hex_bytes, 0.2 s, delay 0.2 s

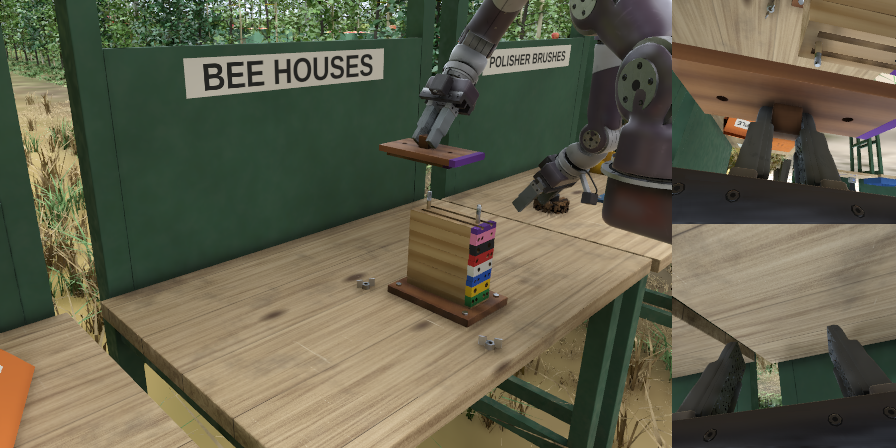R 454 401 1258, -37 77 52, -82 0 -58, 76. L 172 217 1070, -47 77 -43, 68 0 -74, 23. Base. Camera 514, 0 34 94, 100 0 0

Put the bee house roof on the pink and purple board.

8008008008008008003087E7981892800800800FC2800800800
